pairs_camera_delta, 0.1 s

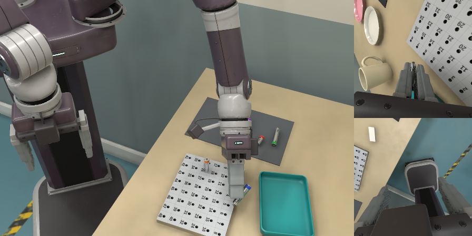R -217 67 672, 1 72 70, -96 21 -20, 94. L 126 157 778, 2 100 1, 1 -1 100, 11. Camera 722, -1 -72 -70

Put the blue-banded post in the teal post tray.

R: position x=+0 y=+0 z=+0 | L: position x=+22 y=-2 z=+1 rotation rx=-1.6 ry=-18.8 rz=+0.0 grip=-11
